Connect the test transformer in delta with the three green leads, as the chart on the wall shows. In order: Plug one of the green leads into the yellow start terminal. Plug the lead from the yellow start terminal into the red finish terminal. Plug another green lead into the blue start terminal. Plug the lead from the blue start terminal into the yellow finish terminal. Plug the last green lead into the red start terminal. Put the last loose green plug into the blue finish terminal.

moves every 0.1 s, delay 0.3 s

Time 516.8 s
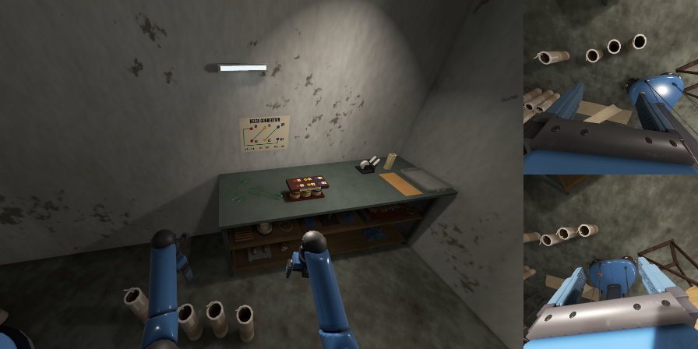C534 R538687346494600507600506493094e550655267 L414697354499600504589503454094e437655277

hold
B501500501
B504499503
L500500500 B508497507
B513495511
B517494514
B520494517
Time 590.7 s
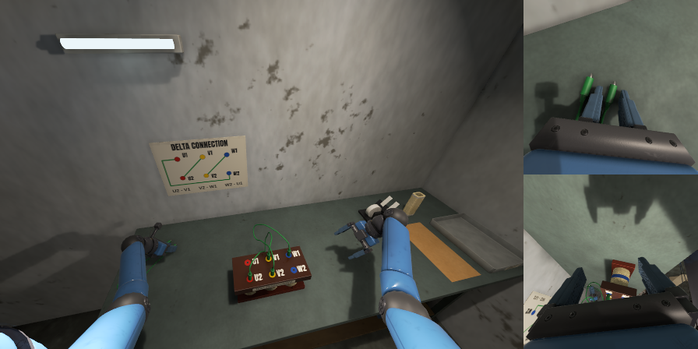C534 R585675372443581509534534412094e584632295 L387708393523582552591500459031e414639297

hold
hold
hold
hold
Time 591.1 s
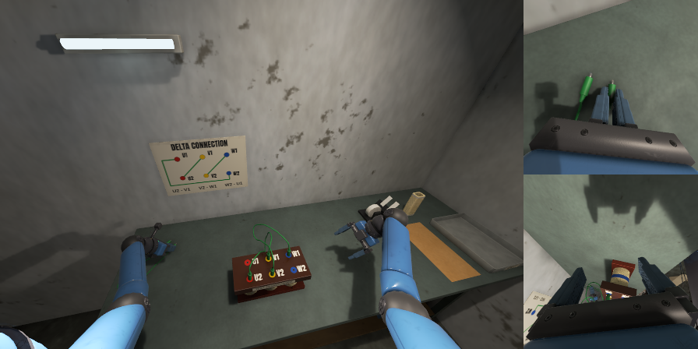C534 R585675372443581509534534412094e584632295 L387708393524582552591500459013e414639297

L501494500501504502500
L503486498503509504500
L510474495506519508500
L518466490508527512500
L525465487510532513500
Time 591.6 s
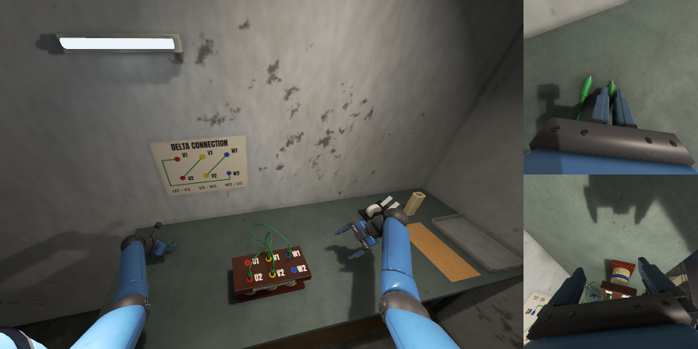C534 R585675372443581509534534412094e584632295 L388705392524582552588504453013e415640296

L528469485511533514500
L530473484512533514500
L532476484513534513500
L533478483514534513500
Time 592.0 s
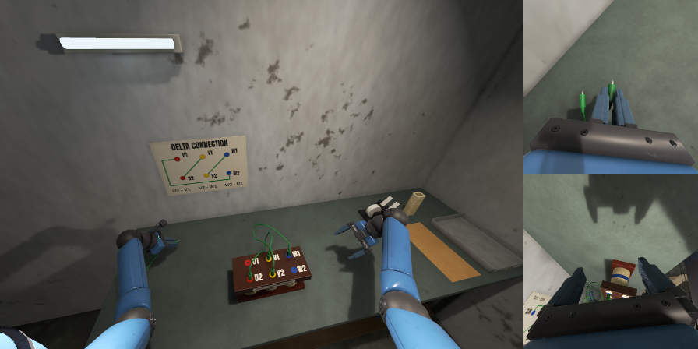C534 R585675372443581509534534412094e584632295 L397691387531580551556528422013e421646289

L534479482514533514500
L535480482515532514500
L535481482516532513500
L535483481517532512500
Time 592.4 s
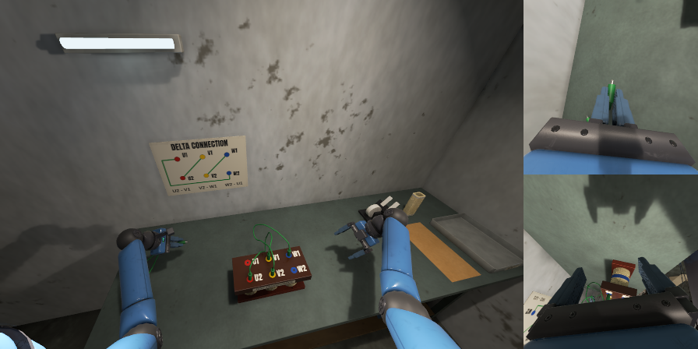C534 R585675372443581509534534412094e584632295 L413680378541577549497555416013e427652282

L536484481518532512500
L536485482519531513500
L537486482519530513500
L537488481520530512500
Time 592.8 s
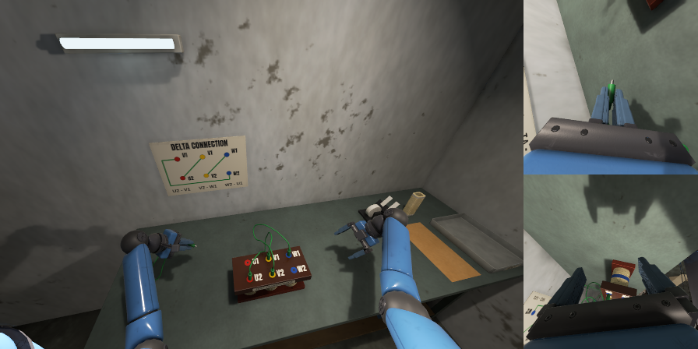C534 R585675372443581509534534412094e584632295 L427673371548573548456568441013e432655275

L537489481521529512500
L538490482521529512500
L538491482522528512500
L537493482523528511500
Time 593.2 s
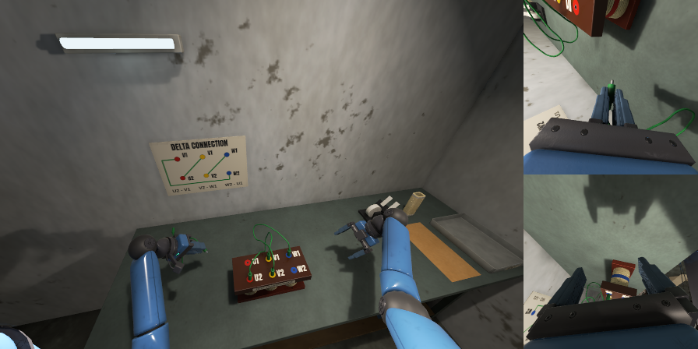C534 R585675372443581509534534412094e584632295 L443667363556569547426566491013e438658268

L538494483523528511500
L538497485524527511500
L536499487525525510500
L533502489523523510500
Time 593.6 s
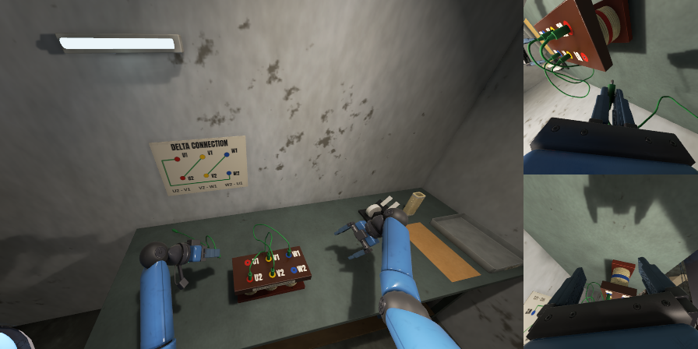C534 R585675372443581509534534412094e584632295 L460664355563564544423546544013e443660260

L529505492521520509500
L521506496516515506500
L514506499511510504500
L508504501507506503500
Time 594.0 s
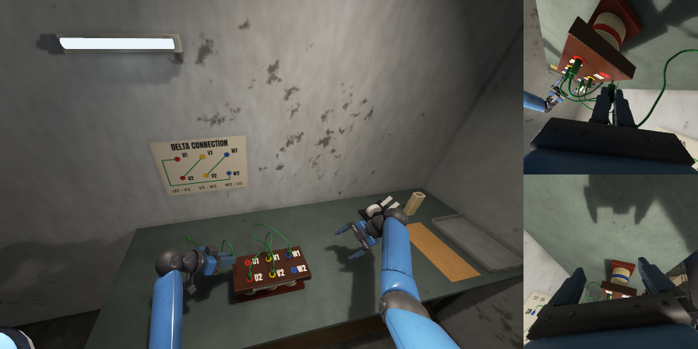C534 R585675372443581509534534412094e584632295 L475665351569559542441512579013e446661253

L503503501504503501500
hold
hold
hold
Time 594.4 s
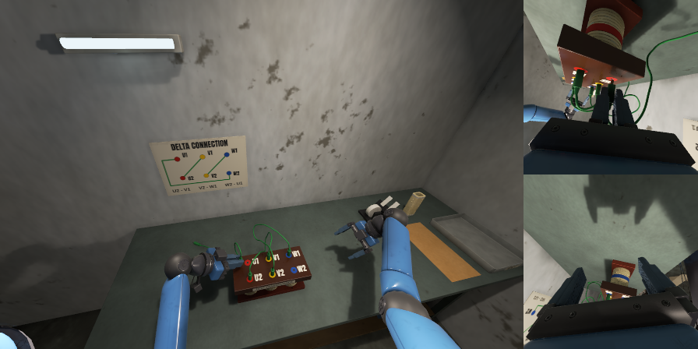C534 R585675372443581509534534412094e584632295 L479667350571557542449500586013e446661251

hold
hold
hold
hold
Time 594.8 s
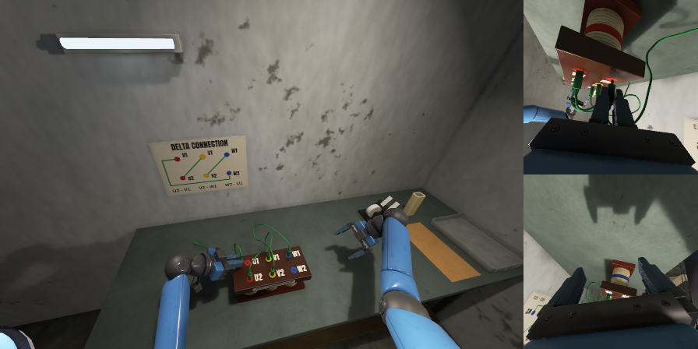C534 R585675372443581509534534412094e584632295 L479667350571557542449500586013e446661251

L505501502
L510502505500500501500
L511502506
L510501506
L507501504
L504502502
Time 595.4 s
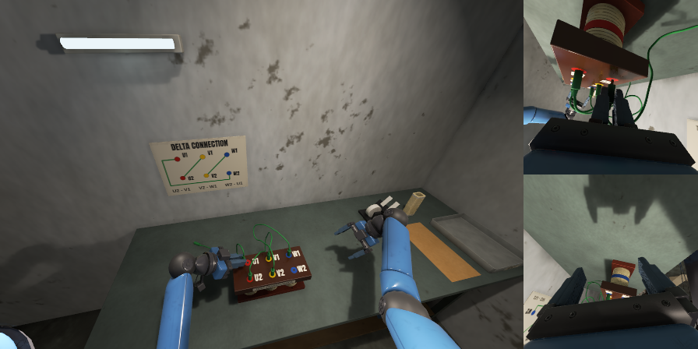C534 R585675372443581509534534412094e584632295 L483668352571557542449499586013e446661253

L502505500499500500500
L500508500499500501500
L500510500
L500512499499500502500
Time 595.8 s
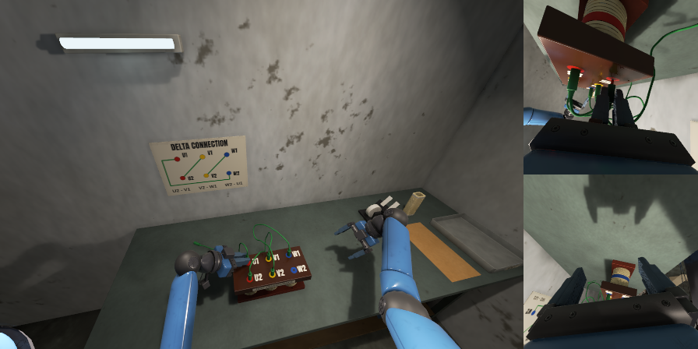C534 R585675372443581509534534412094e584632295 L485670354571557541449500586013e447661253

L500513499498500502500
L500515500
hold
hold
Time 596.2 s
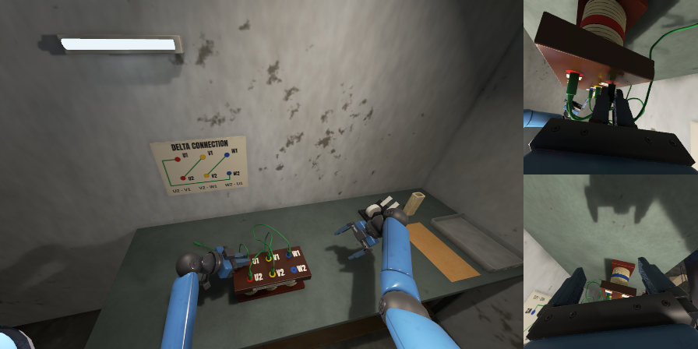C534 R585674372443581510534534412094e584632296 L485671354570557542449499586013e447661254

L500506499
L500502499
L500500499
L500498499
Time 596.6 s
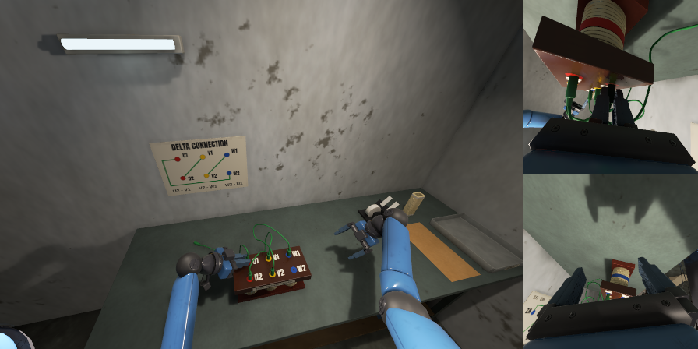C534 R585675372443581509534534412094e584632295 L485672354570558542449499586013e447661253

hold
hold
L500498499500500500523
hold
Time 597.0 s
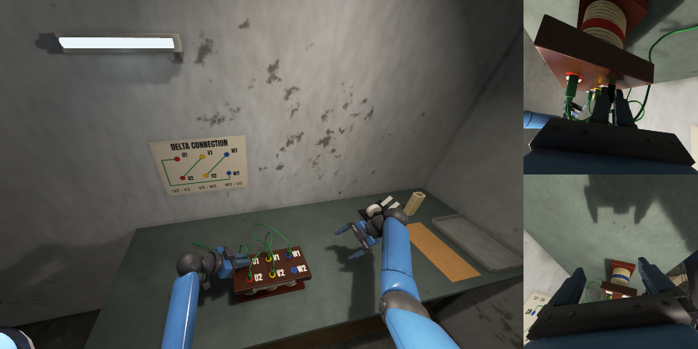C534 R585675372443581509534534412094e584632295 L485671353569559541449500586013e447661253

hold
hold
hold
hold
L497498498500501501500
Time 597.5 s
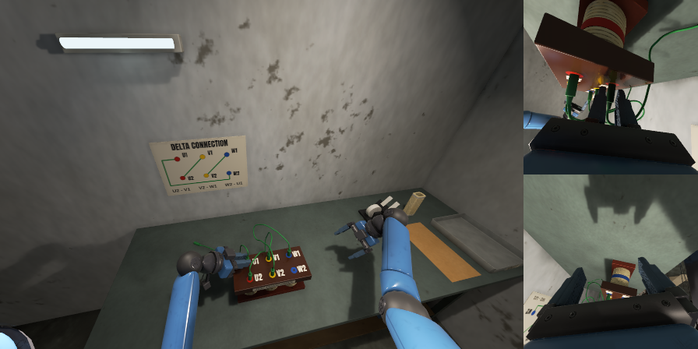C534 R585675372443581509534534412094e584632295 L485671353569559541449500586034e447661253

L492494496500501503500
L481487493501502508500
L468480489503504515500
L459479492504506521500
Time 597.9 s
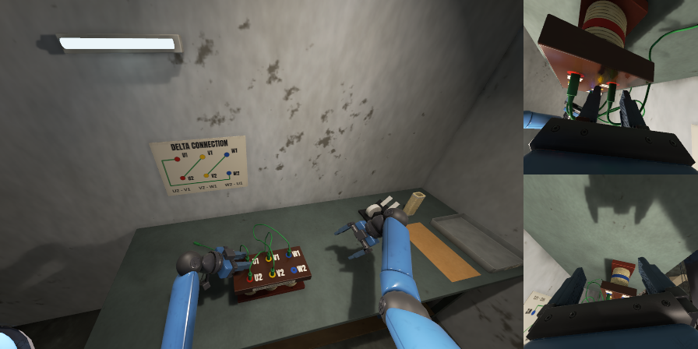C534 R585675372443581509534534412094e584632295 L484670352569561540450499587036e447661253

L455485501503508525500
L455495512502509526500
L456503522502510527500
L458509528501511527500
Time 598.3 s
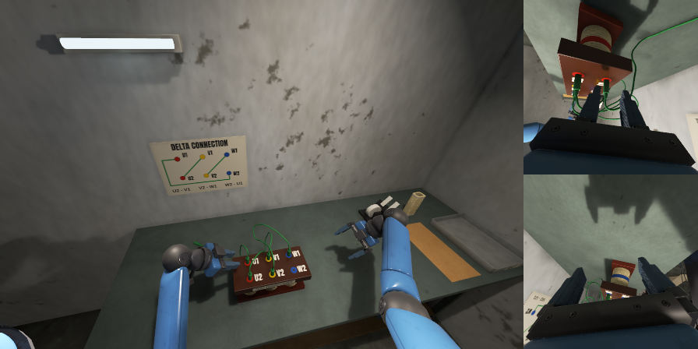C534 R585675372443581509534534412094e584632295 L469663350555574539458483589036e445660261

L460513532500511526500
L462517534499510525500
L463520536498510525500
L465522538497511524500
